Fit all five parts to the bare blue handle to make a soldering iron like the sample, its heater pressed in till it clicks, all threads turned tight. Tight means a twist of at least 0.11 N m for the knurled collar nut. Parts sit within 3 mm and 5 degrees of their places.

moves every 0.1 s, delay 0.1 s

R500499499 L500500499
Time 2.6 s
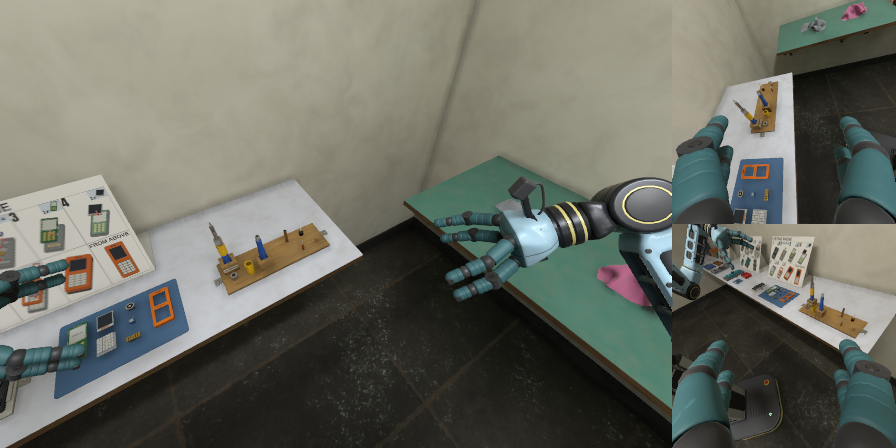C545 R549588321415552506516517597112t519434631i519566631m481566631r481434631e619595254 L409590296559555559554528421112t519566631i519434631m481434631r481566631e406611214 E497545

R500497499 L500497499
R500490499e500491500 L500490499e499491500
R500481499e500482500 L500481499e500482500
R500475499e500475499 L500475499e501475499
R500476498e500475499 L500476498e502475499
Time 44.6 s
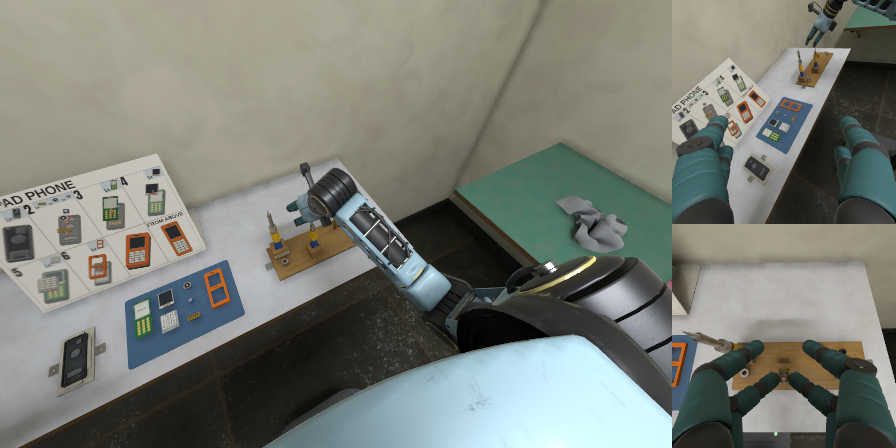C552 R486633364471581551588501548040t519472631i519527631m481512626r481487626e556619292 L391588250527555579583528452112t519566631i519434631m481434631r481566631e425608175 E472552

Ri500501500m500508503r500492503
Rm500504502r500496502
Rm500502502r500498502
hold
Rm500501502r500499502
Rm500501502r500499502
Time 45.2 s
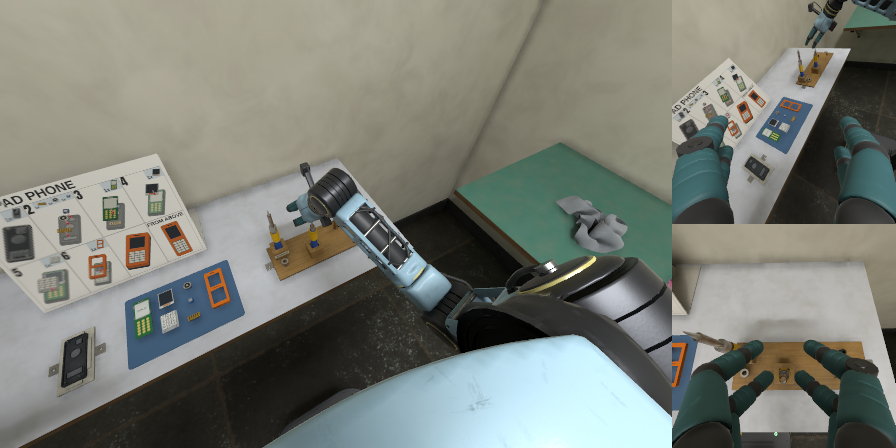C552 R486633364471581551588501548041t519471631i519528631m481520630r481480630e556620292 L391588250527555579583528452112t519566631i519434631m481434631r481566631e425608175 E472552

hold
Rm500501501r500499501
hold
R501498500
R501489499e500498506
R501479499e498496510
R501466499
R501460500
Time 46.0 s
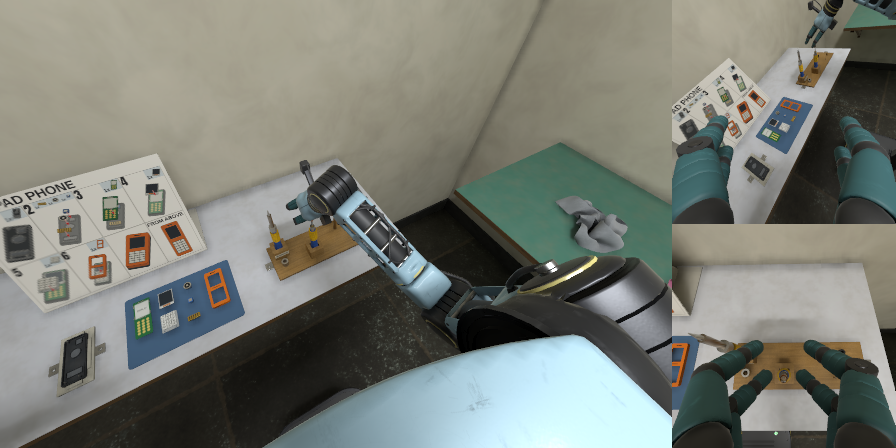C552 R486631364471581551588501548041t519471631i519528631m481521631r481479631e556619294 L391588250527555579583528452112t519566631i519434631m481434631r481566631e425608175 E472552

R503463503
R507472507
R515483517500501499500
R523492526500502499500
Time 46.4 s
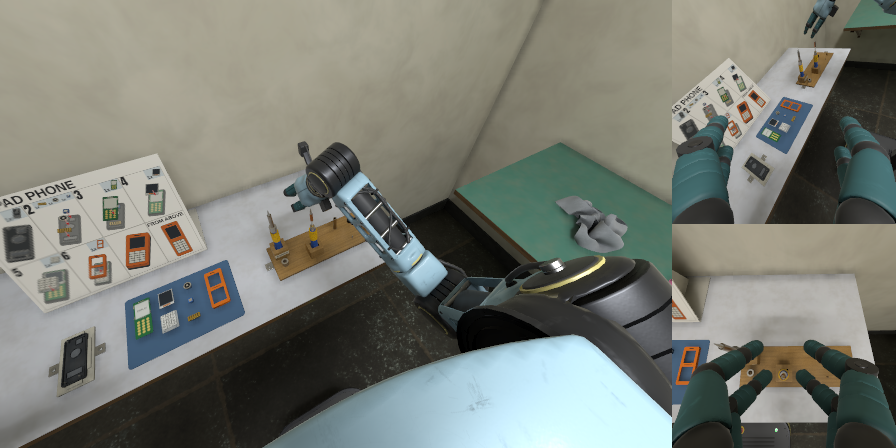C552 R486620365471581551587501548041t519471631i519528631m481521631r481479631e553617298 L391588250527555579583528452112t519566631i519434631m481434631r481566631e425608175 E472552

R527506531500503500500
R528519531500503500500
R525537527499503500500
R521550522499503499500e516504491
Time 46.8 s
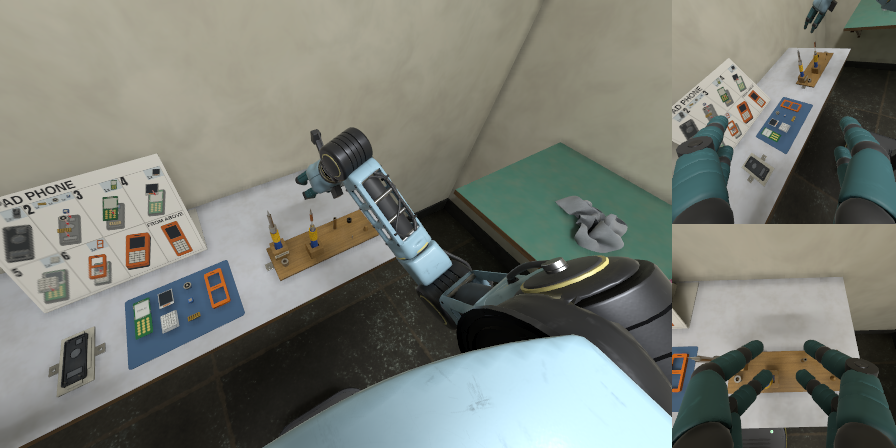C552 R493620374473581551589501546041t519471631i519528631m481521631r481479631e555616301 L391588250527555579583528452112t519566631i519434631m481434631r481566631e425608175 E472552

R517560518499504499500e514505488
R515565516
R512566515500503500500
R510563514500503500500
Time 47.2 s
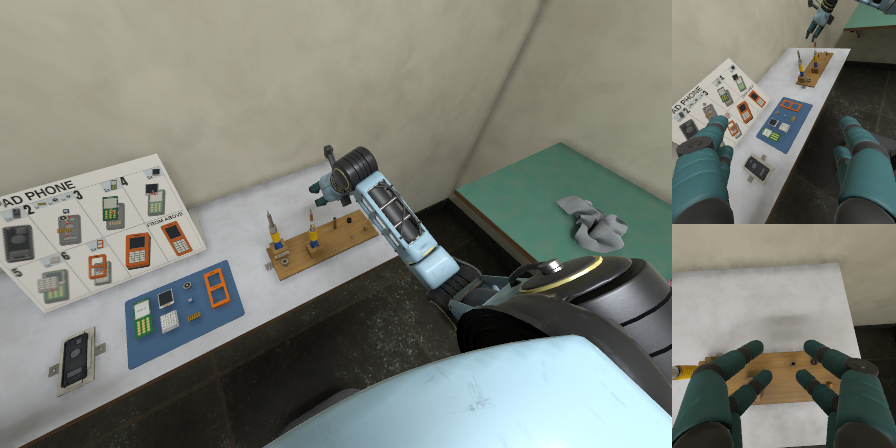C552 R499637381475582551590500543041t519471631i519528631m481521631r481479631e559617298 L391588250527555579583528452112t519566631i519434631m481434631r481566631e425608175 E472552

R506552512
R503538510
R501523506
hold
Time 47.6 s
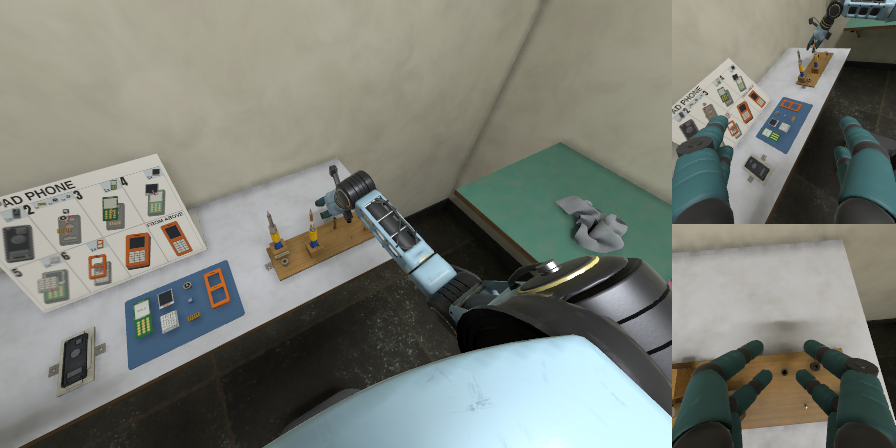C552 R501655386477583551591501541041t519471631i519528631m481521631r481479631e559618296 L391588250527555579583528452112t519566631i519434631m481434631r481566631e425608175 E472552

R500504500
hold
hold
hold
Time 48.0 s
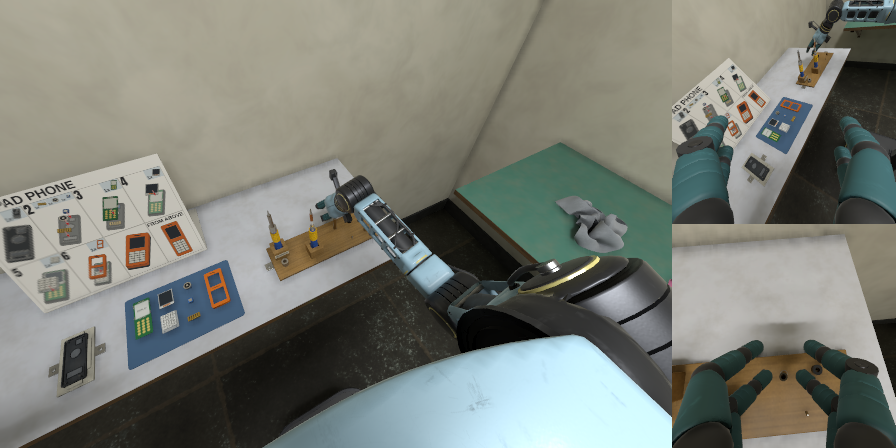C552 R501658386477582551591500541041t519471631i519528631m481521631r481479631e558618296 L391588250527555579583528452112t519566631i519434631m481434631r481566631e425608175 E472552

hold
R501506500
R501512499
R501519499
R501522499
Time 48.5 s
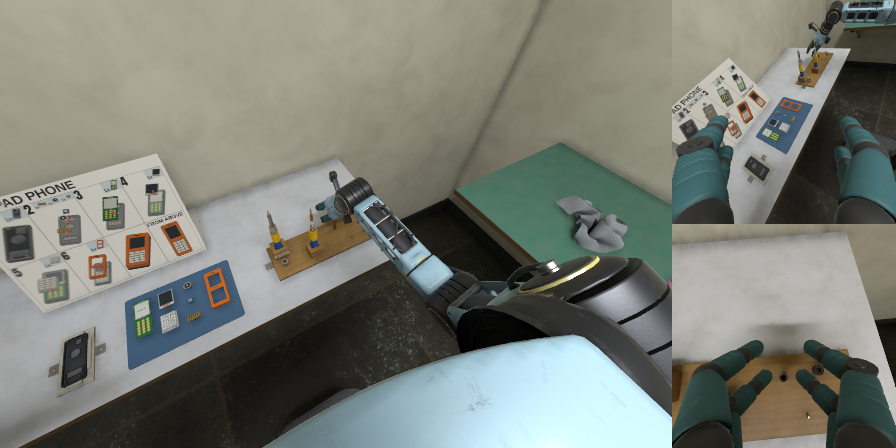C552 R501660386477583551591500541041t519471631i519528631m481521631r481479631e558618296 L391588250527555579583528452112t519566631i519434631m481434631r481566631e425608175 E472552

R501521499
R501518499
R501512499
hold
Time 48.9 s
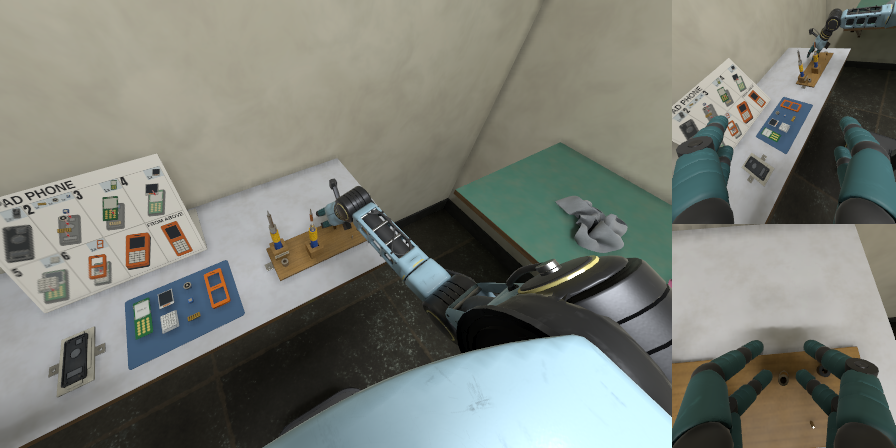C552 R501666386477583551591500541041t519471631i519528631m481521631r481479631e557618295 L391588250527555579583528452112t519566631i519434631m481434631r481566631e425608175 E472552

hold
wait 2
Rm500493499r500506500
Rm500490497r500510497
Rm500490497r500510497
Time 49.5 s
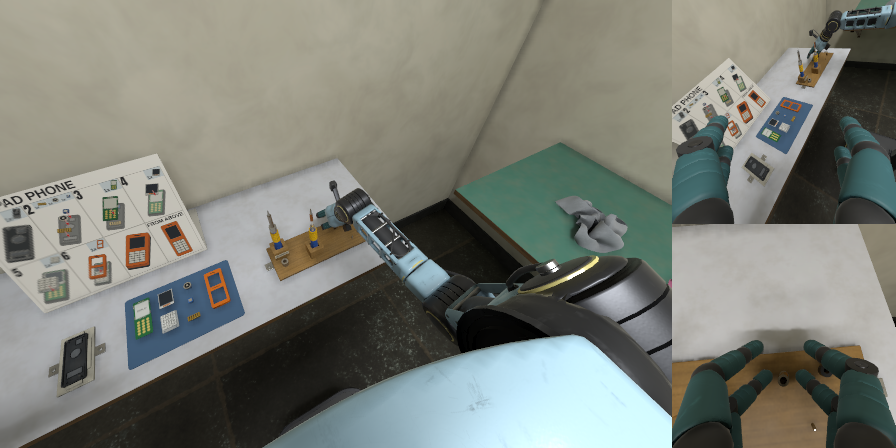C552 R501667386477582552591500541041t519471631i519528631m481520631r481480631e557618295 L391588250527555579583528452112t519566631i519434631m481434631r481566631e425608175 E472552

Rm500490497r500510497
Rm500491496r500509496
Rm500491496r500509496
Rm500491496r500509496
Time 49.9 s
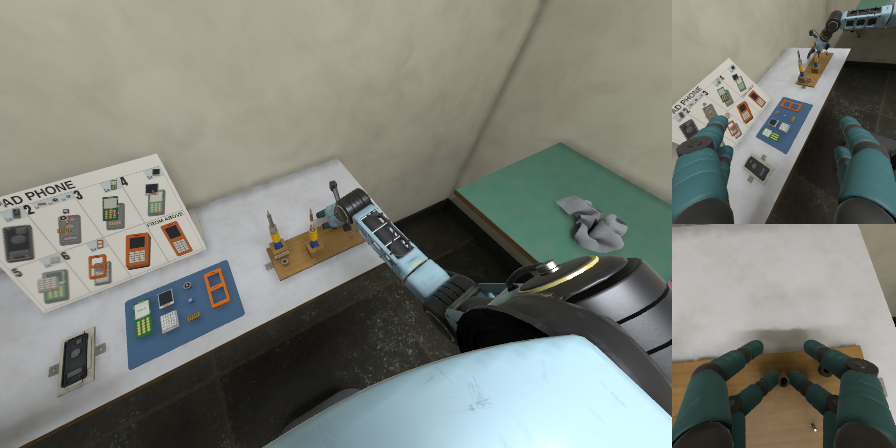C552 R501667386477582552591500541041t519471631i519528631m481511629r481488629e557618295 L391588250527555579583528452112t519566631i519434631m481434631r481566631e425608175 E472552

hold
hold
R501490500
R501480500e505498504
R501469500
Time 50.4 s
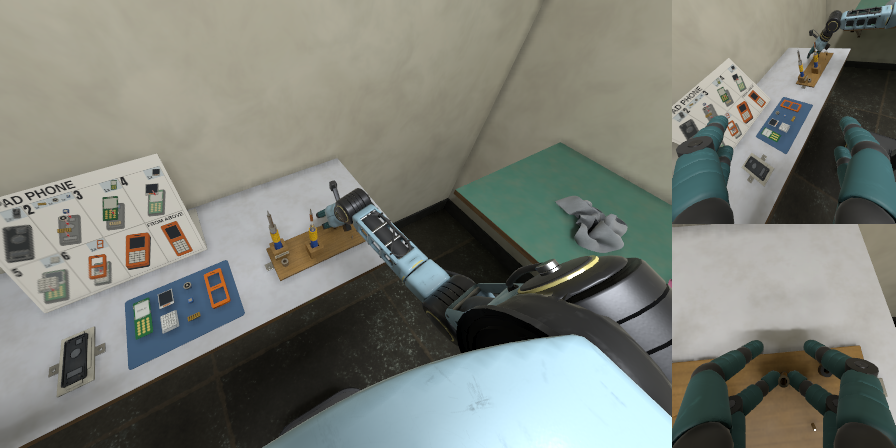C552 R501667386477582551591500541041t519471631i519528631m481511629r481489629e557618295 L391588250527555579583528452112t519566631i519434631m481434631r481566631e425608175 E472552

R500462499
R498454496500499500500
R495448492500498500500
R492442487500497499500
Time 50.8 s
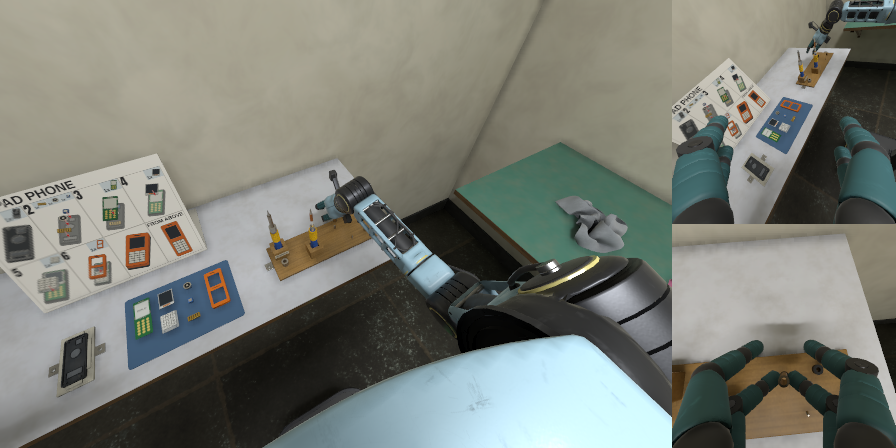C552 R500656386477582552591500541041t519471631i519528631m481511629r481489629e559618296 L391588250527555579583528452112t519566631i519434631m481434631r481566631e425608175 E472552

R490439484500496499500
R488438482499496499500e495494513
R487438481499496500500e493492516
R486441478499496500500
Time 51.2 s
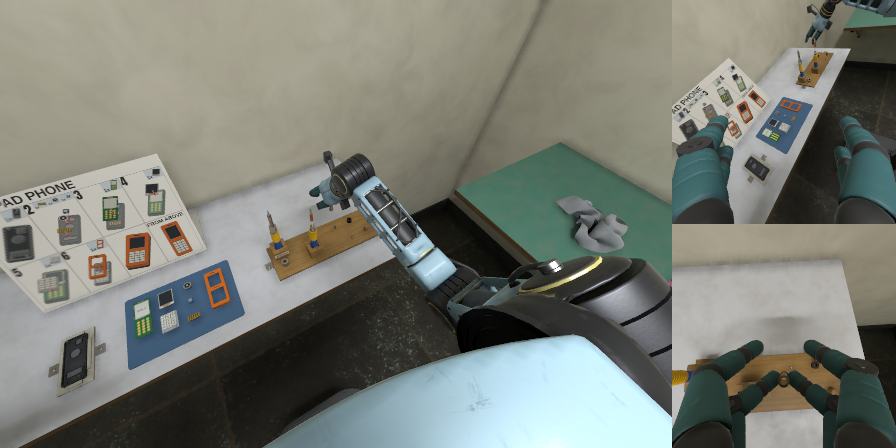C552 R498640382476582551590500544041t519471631i519528631m481511629r481489629e558617298 L391588250527555579583528452112t519566631i519434631m481434631r481566631e425608175 E472552

R484447474499496500500
R480459468499496500500
R477471465499496499500
R478483467499496499500
